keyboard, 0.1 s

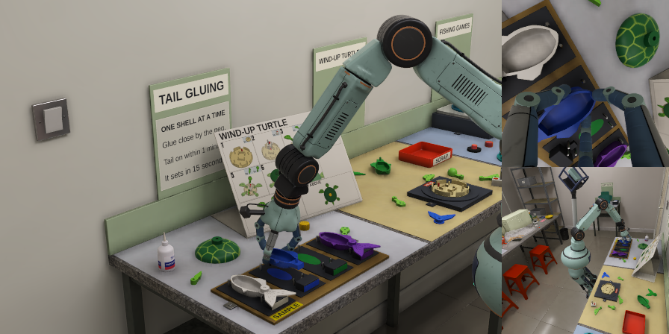R 27 757 1489, -24 94 23, 29 -15 95, 43, tips 0 -33 146, 18 10 144, -29 18 147. Base. Camera 823, -1 34 94, 100 3 0

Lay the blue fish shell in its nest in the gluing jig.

> a1 f1 w1 x15
